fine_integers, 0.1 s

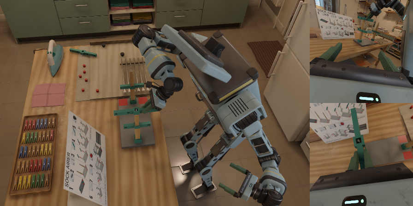R 452 -2 284, 63 -16 -76, -24 -97 0, 16. L 214 422 185, 56 -83 -1, -83 -56 0, 110. Base. Camera 768 850 1384, -26 -60 -76, -92 38 2
45240,-206,28398,28512,-3530,10479,1581,21444,42214,18541,16364,-8727,16283,11000,0,0,0

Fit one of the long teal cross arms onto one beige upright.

45239,-204,27917,28510,-3539,10501,0,21442,42214,18542,16363,-8726,16283,11000,-10,16,-3
